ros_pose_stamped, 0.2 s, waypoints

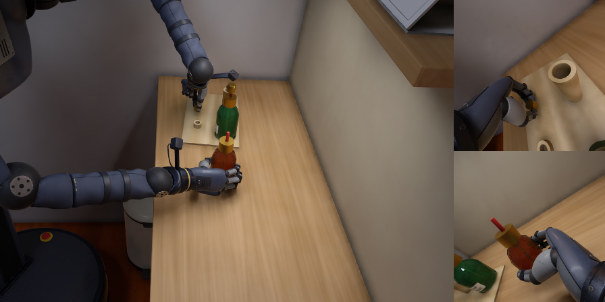R 592 245 60, -1 94 -34, 100 1 0, 59, tips 15 9 124, 21 82 125, 4 84 125, -12 84 121, -28 80 110. L 399 500 34, 0 0 -100, 51 -86 0, 16, tips 15 -31 124, 24 -62 125, 7 -63 125, -10 -40 59, -21 -39 54. Base. Camera 843 -598 865, -21 73 -65, 92 37 11
right_pose: {position: {x: 0.5919, y: 0.2445, z: 0.0603}, orientation: {x: -0.576, y: -0.583, z: -0.402, w: 0.408}}
right_gripper: {position: 0.0587}
right_thumb: {thumb_x: 0.0154, thumb_y: 0.0092, thumb_z: 0.1244}
right_index: {index_x: 0.0210, index_y: 0.0820, index_z: 0.1253}
right_middle: {middle_x: 0.0041, middle_y: 0.0837, middle_z: 0.1247}
right_ring: {ring_x: -0.0124, ring_y: 0.0838, ring_z: 0.1213}
right_little: {little_x: -0.0277, little_y: 0.0795, little_z: 0.1096}
left_pose: {position: {x: 0.3990, y: 0.4995, z: 0.0342}, orientation: {x: -0.965, y: -0.264, z: 0.000, w: 0.001}}
left_gripper: {position: 0.0161}
left_thumb: {thumb_x: 0.0153, thumb_y: -0.0314, thumb_z: 0.1238}
left_index: {index_x: 0.0238, index_y: -0.0623, index_z: 0.1252}
left_middle: {middle_x: 0.0066, middle_y: -0.0628, middle_z: 0.1248}
left_ring: {ring_x: -0.0097, ring_y: -0.0397, ring_z: 0.0593}
left_little: {little_x: -0.0211, little_y: -0.0395, little_z: 0.0537}
base: {forward: 0.0000, left: 0.0000, turn_left: 0.000}

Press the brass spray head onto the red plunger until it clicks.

right_pose: {position: {x: 0.5917, y: 0.2444, z: 0.0604}, orientation: {x: -0.576, y: -0.583, z: -0.402, w: 0.408}}
right_gripper: {position: 0.0438}
right_thumb: {thumb_x: 0.0170, thumb_y: 0.0486, thumb_z: 0.1154}
right_index: {index_x: 0.0200, index_y: 0.0619, index_z: 0.1222}
right_middle: {middle_x: 0.0045, middle_y: 0.0707, middle_z: 0.1223}
right_ring: {ring_x: -0.0122, ring_y: 0.0787, ring_z: 0.1207}
right_little: {little_x: -0.0276, little_y: 0.0794, little_z: 0.1096}
left_pose: {position: {x: 0.3997, y: 0.4978, z: 0.0670}, orientation: {x: -0.965, y: -0.263, z: -0.001, w: 0.000}}
left_gripper: {position: 0.0014}
left_thumb: {thumb_x: 0.0164, thumb_y: -0.0480, thumb_z: 0.1188}
left_index: {index_x: 0.0218, index_y: -0.0530, index_z: 0.1223}
left_middle: {middle_x: 0.0063, middle_y: -0.0546, middle_z: 0.1217}
left_ring: {ring_x: -0.0097, ring_y: -0.0408, ring_z: 0.0569}
left_little: {little_x: -0.0211, little_y: -0.0405, little_z: 0.0522}
